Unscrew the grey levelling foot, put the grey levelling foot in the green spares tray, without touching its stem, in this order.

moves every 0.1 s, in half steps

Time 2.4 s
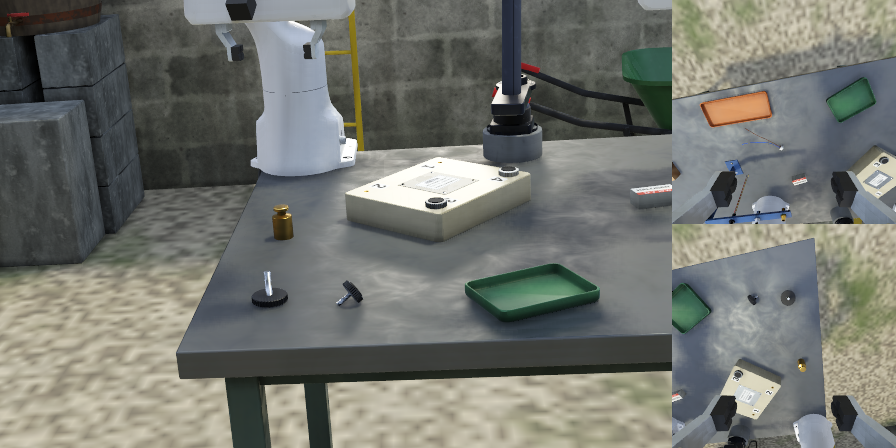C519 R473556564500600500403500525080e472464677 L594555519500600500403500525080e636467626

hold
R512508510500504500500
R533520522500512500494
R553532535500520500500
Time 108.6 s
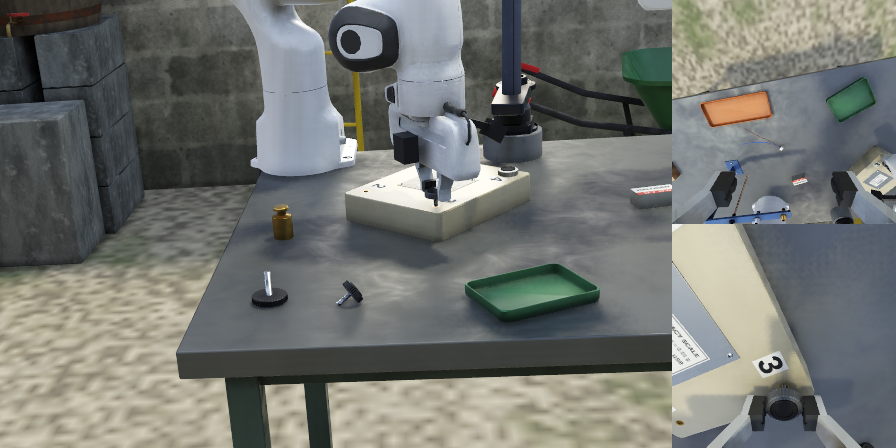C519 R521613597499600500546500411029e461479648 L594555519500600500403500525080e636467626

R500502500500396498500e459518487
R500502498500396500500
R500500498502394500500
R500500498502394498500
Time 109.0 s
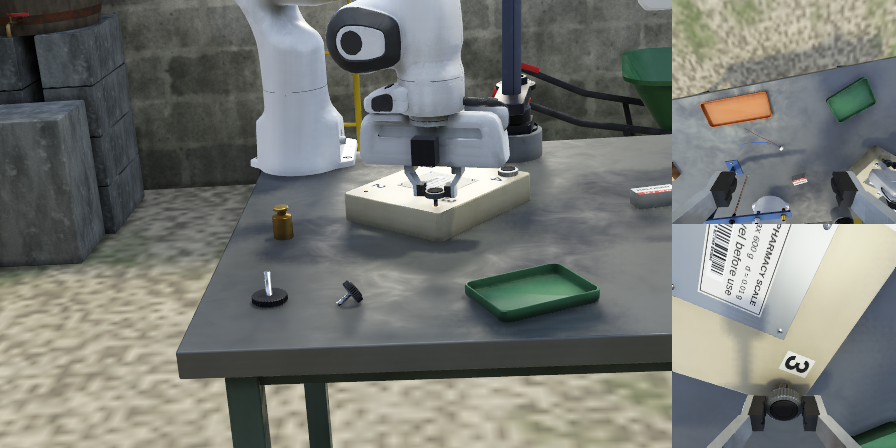C519 R521613597500600500597500475029e453483646 L594555519500600500403500525080e636467626

R500502498500396500500
R500502498500396500500
R500500498500396498500
R500500498500396500500
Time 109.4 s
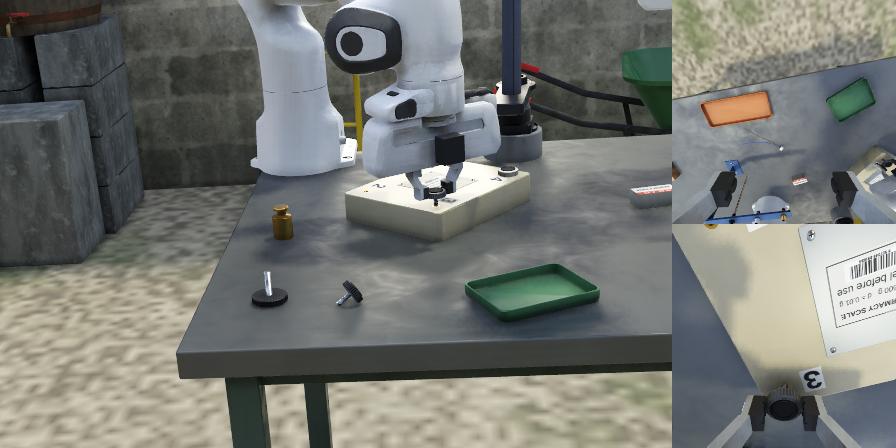C519 R521613597500600500584500555029e445487644 L594555519500600500403500525080e636467626

R500500500500404500510e466526490
R500500498502444500509e477518494
R500500500502496500500
R500502500500550500500
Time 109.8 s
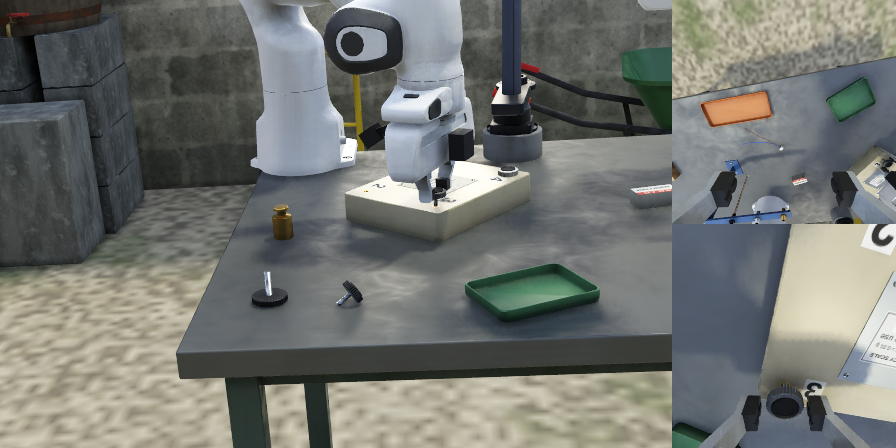C519 R521613596500600500553500585038e441490643 L594555519500600500403500525080e636467626

R500500500500590500500
R502498502500604500500
R500500502500606500500
R500500500500604500500
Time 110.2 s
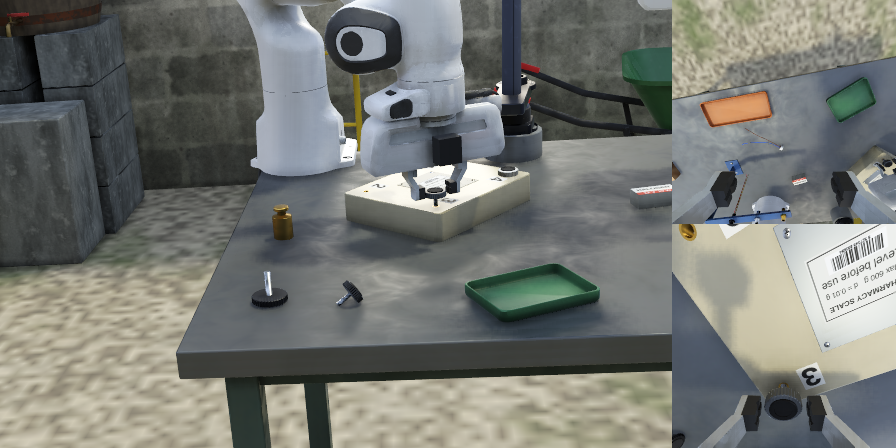C519 R521613597500600500597500525038e448485645 L594555519500600500403500525080e636467626

R500500498500604500500e528482509
R500500500498604500500e528484509
R500500500498602500500
R500500500500602500500
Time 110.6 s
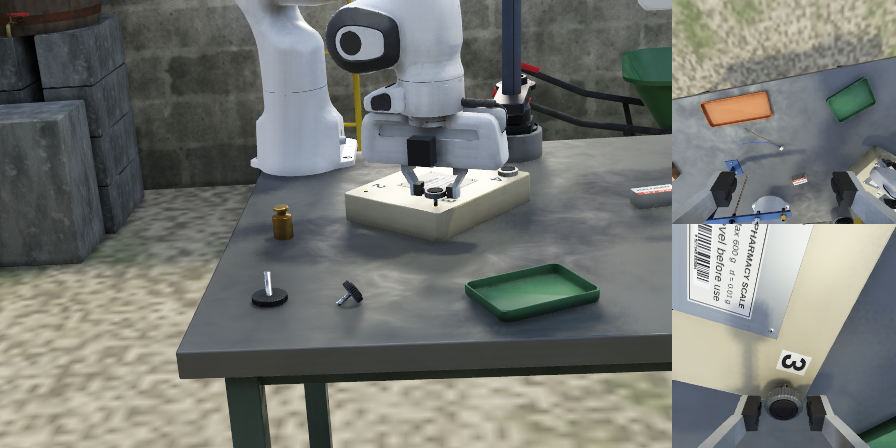C519 R521613596500600500585500447038e455482646 L594555519500600500403500525080e636467626

R500500500500602500500
R500500502500602500500
R500500502500602500500
R500500500500602500500
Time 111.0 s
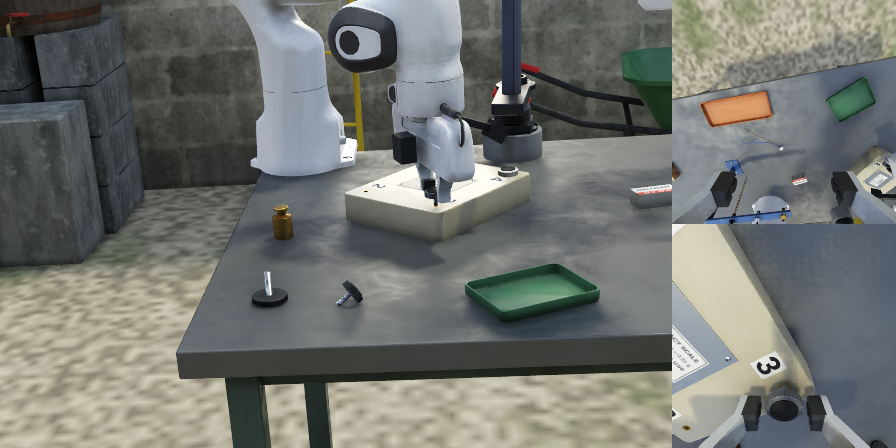C519 R521613597500600500519500402038e462478649 L594555519500600500403500525080e636467626

R500498500500604500500
R500498500498604500500
R500500500500602502500
R500500500500602502500
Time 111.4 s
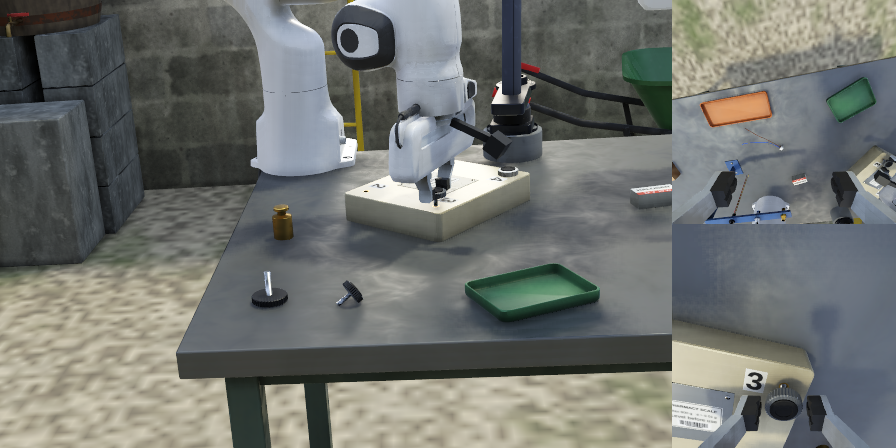C519 R521613597500600500441500419038e469476651 L594555519500600500403500525080e636467626

R500500500500602500500
R500500502500602500500e518496507
R500500500500602500500
R500500500500602500500
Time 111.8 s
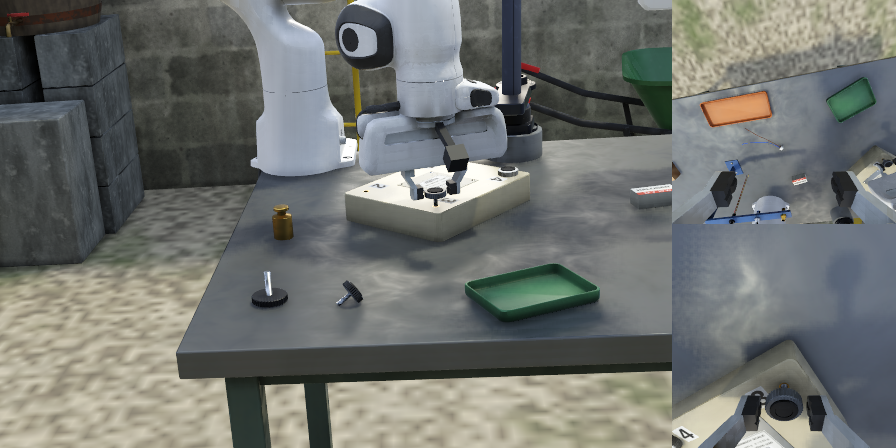C519 R521613597500600500401500487038e474475653 L594555519500600500403500525080e636467626

R500500500500602500500
R500500500500604502500
R500498500500604502500
R500498500500602500500
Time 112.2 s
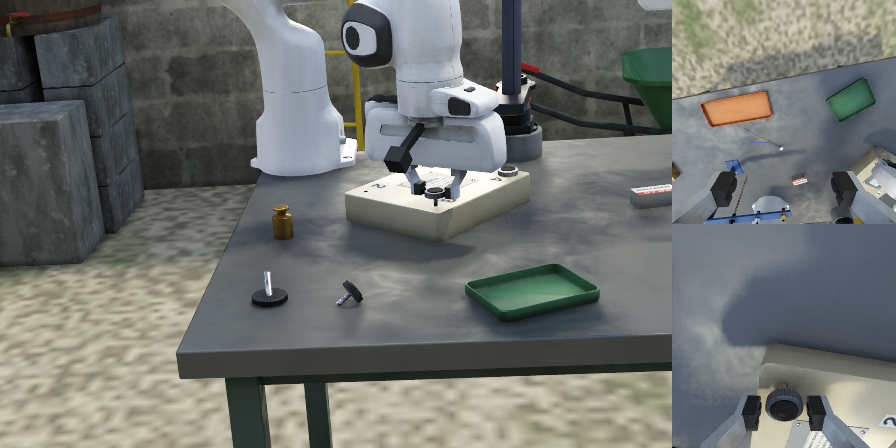C519 R521613597500600500423500564038e479474656 L594555519500600500403500525080e636467626

R500500500500596500489
R500502502500566502500
R500500500500534500500
R500500500500512500500
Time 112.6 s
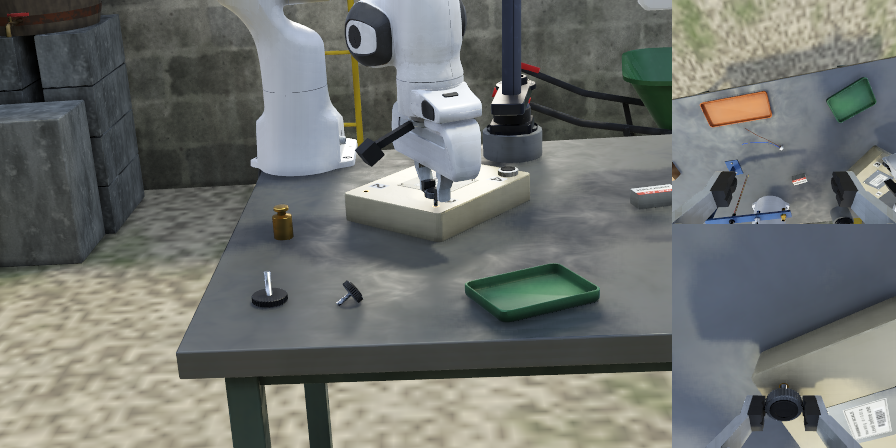C519 R521613597500600500466500594030e482473657 L594555519500600500403500525080e636467626

R500500500500502500495
hold
hold
hold
hold
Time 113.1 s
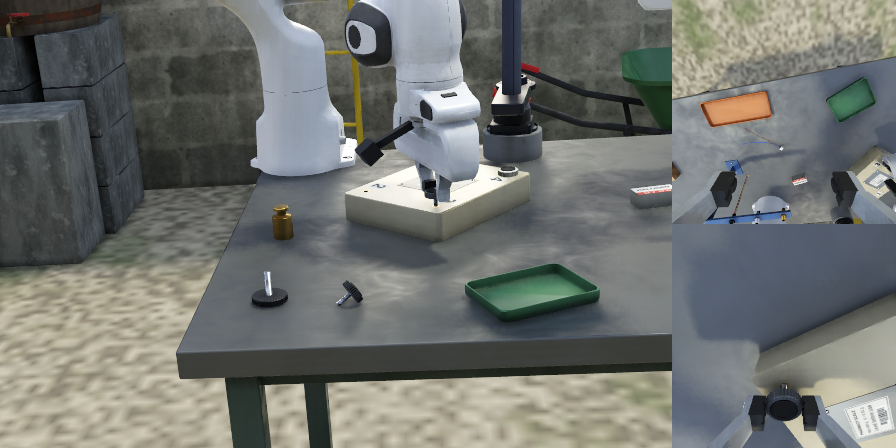C519 R521613597500600500467500594029e482473657 L594555519500600500403500525080e636467626

R500500500498454500500
R500500500498408500500
R500500500500394500500e475504488
R500500500500394500500
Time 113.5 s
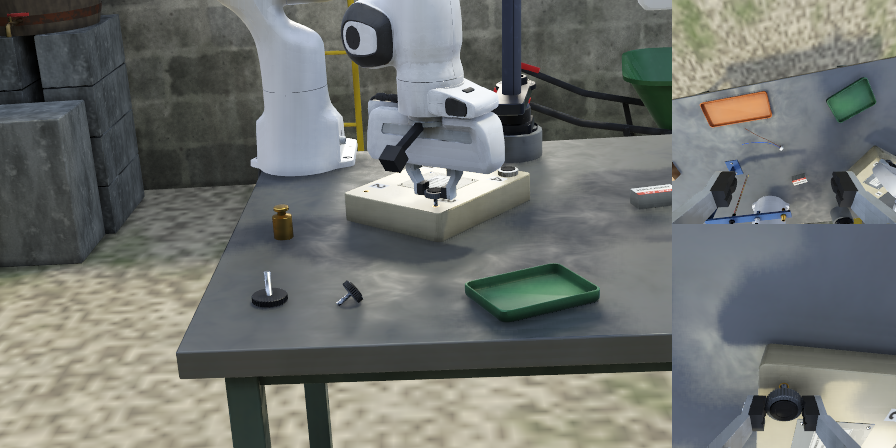C519 R521613597500600500415500553029e479474655 L594555519500600500403500525080e636467626

R500502500500394500500
R500502500500396500500
R500502500500396500500
R500502500500394500500
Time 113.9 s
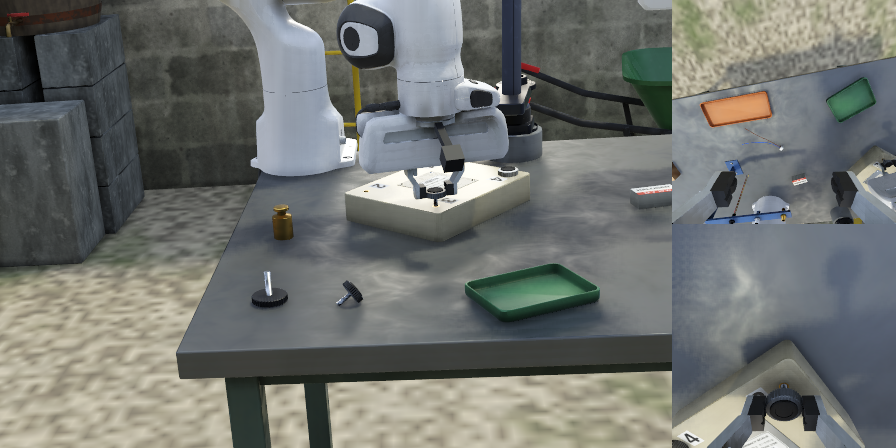C519 R521613597500600500404500473029e475475653 L594555519500600500403500525080e636467626

R500502500500394498500
R500502500500396498500e469508488
R500502500500396500500e469510486
R500502500500394500500
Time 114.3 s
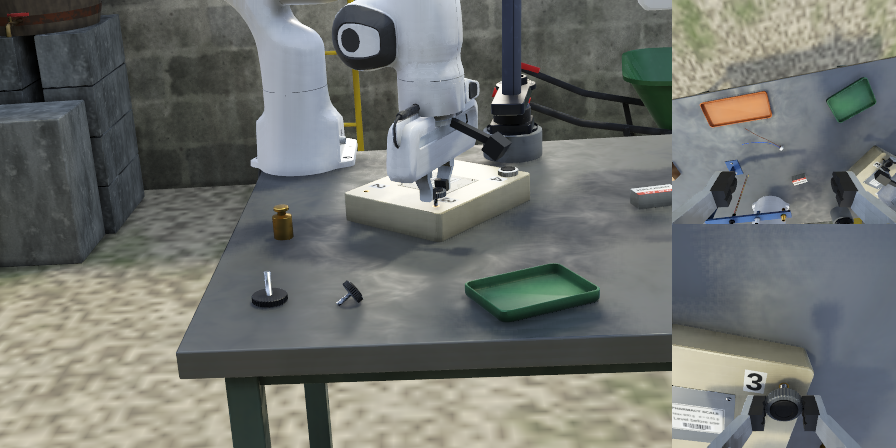C519 R521613597500600500456500410029e468476651 L594555519500600500403500525080e636467626

R500502500500394500500
R500502500500396500500
R500502500500396500500
R500502500500394500500
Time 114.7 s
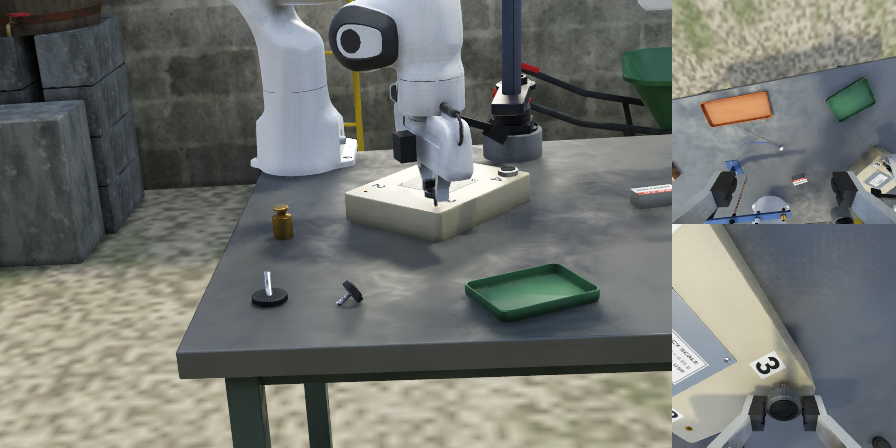C519 R521613597499600500537500407029e462478649 L594555519500600500403500525080e636467626

R500502500502394500500e461518485
R500502500502396500500
R500502500500396498500
R500502500502396498500
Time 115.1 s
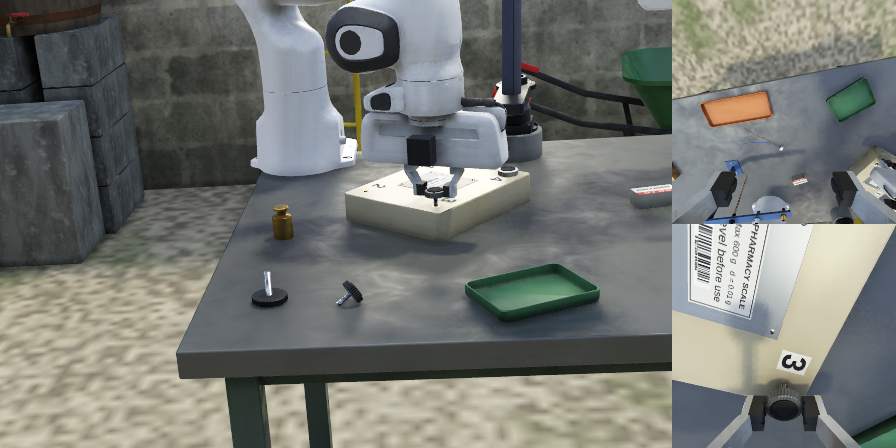C519 R521613597500600500594500465029e454482646 L594555520500600500403500525080e636467626

R500502500502396500500
R500502500500394500500
R500502500500394500500
R500502500500396500500e463526489
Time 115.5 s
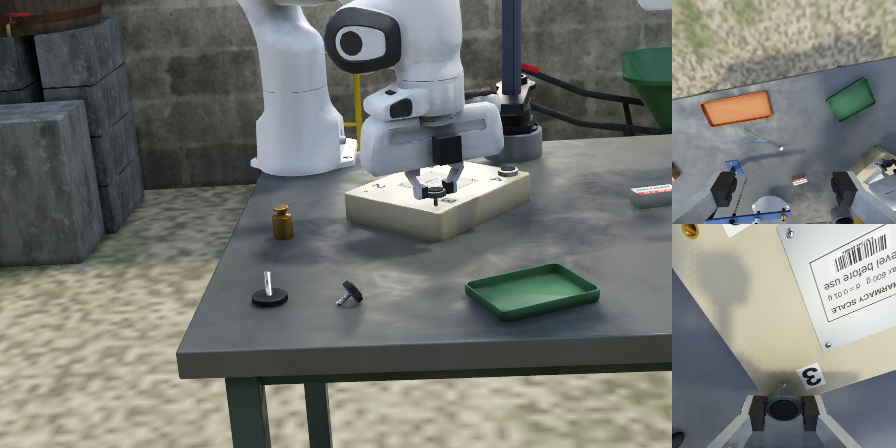C519 R521613597500600500589500546029e447486645 L594555519500600500403500525080e636467626

R500502500500396500500
R500502500500402500510
R500502500500444500509
R500502500500498500500
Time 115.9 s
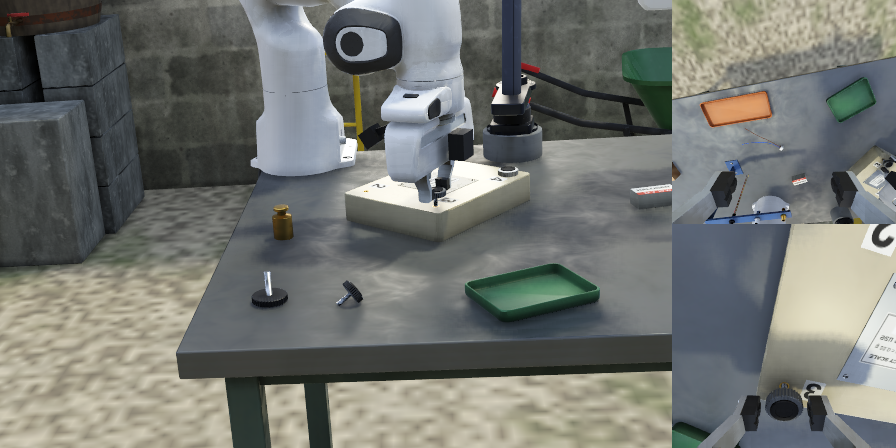C519 R521613597500600500551500586039e441490643 L594555519500600500403500525080e636467626

R500500500502550500500
R500498500500588500500
R500498500500604500500
R500500500500606500500
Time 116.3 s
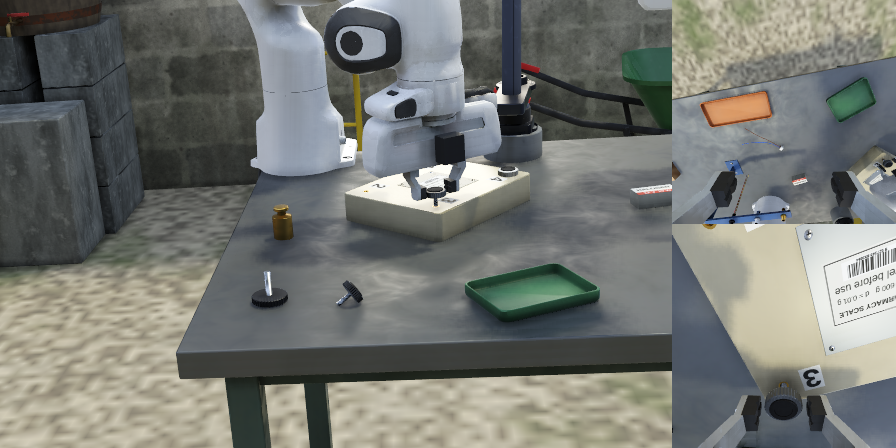C519 R521613597500600500594500535038e446487644 L594555519500600500403500525080e636467626

R500500500500604500500e528482507
R500500500500604500500e526484507
R500500500500604500500
R500500500500602500500
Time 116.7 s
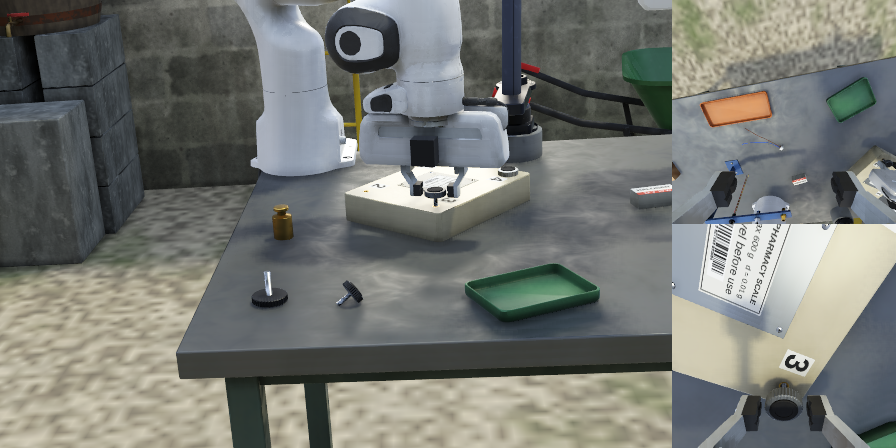C519 R521613597500600501590500455038e453483646 L594555519500600500403500525080e636467626

R500498500498602500500
R500500500498604500500
R500500502500602500500
R500500500500602500500
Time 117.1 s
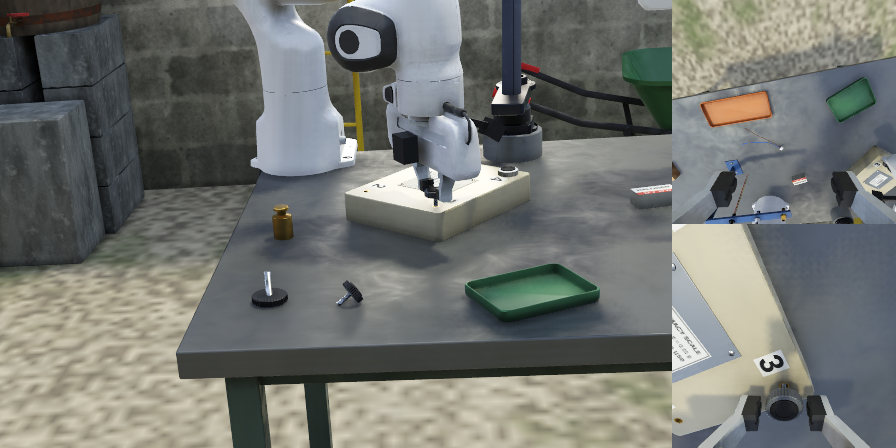C519 R521613597500600500529500404038e461479648 L594555519500600500403500525080e636467626

R500498500500602500500
R500500500500602500500
R500500500500602500500
R500500500500604500500e522494508
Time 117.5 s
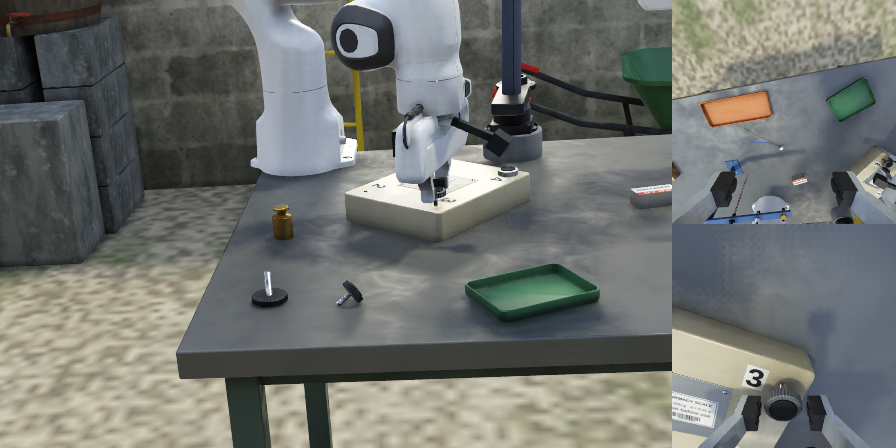C519 R521613596501600500450500413038e468476651 L594555519500600500403500525080e636467626

R500500500500604502500
R500500502500602502500
R502498502500602500500
R500500500500602500500
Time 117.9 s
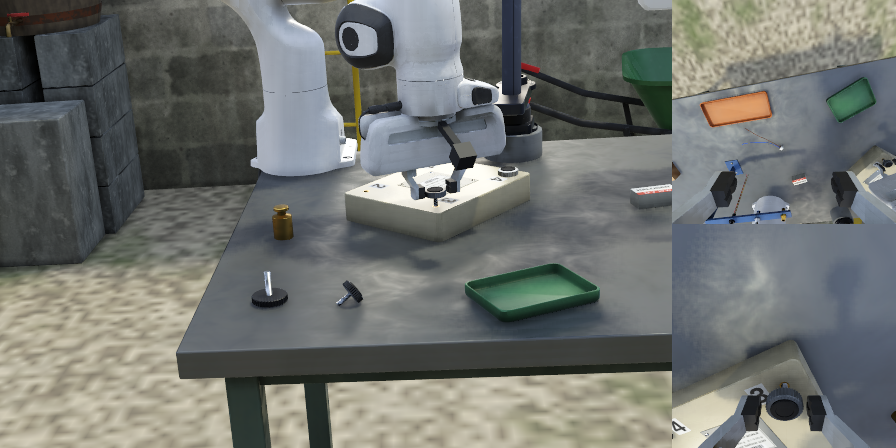C519 R521613597500600500403500477038e473475653 L594555519500600500403500525080e636467626

R500500498500602500500
R500500500500602500500
R500500500500602502500
R500500500500602502500
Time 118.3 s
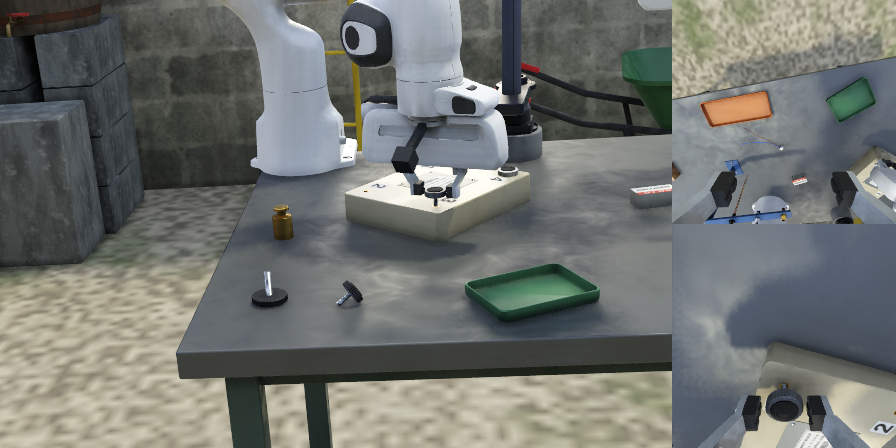C519 R521613596500600501417500555038e478474655 L594555519500600500403500525080e636467626

R500500500498602500500
R500500502500598500489
R500500502500568500500
R500498500500534500500
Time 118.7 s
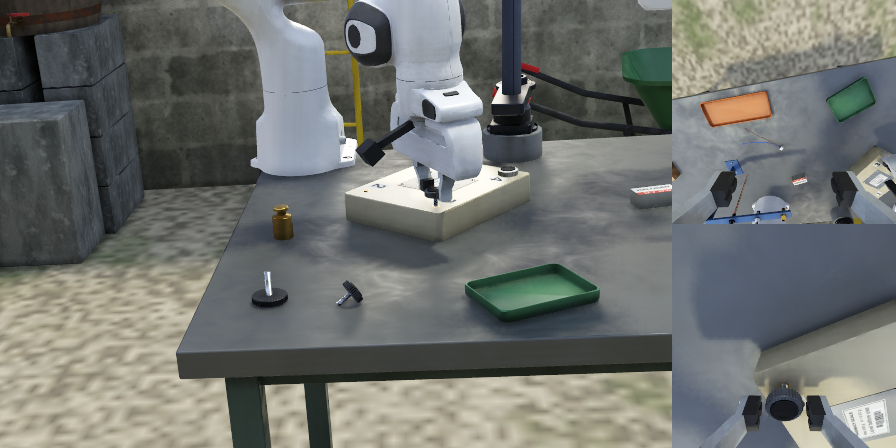C519 R521613597500600500465500593031e482473657 L594555519500600500403500525080e636467626

R500500500500512500500
R500500500500502500495
hold
hold
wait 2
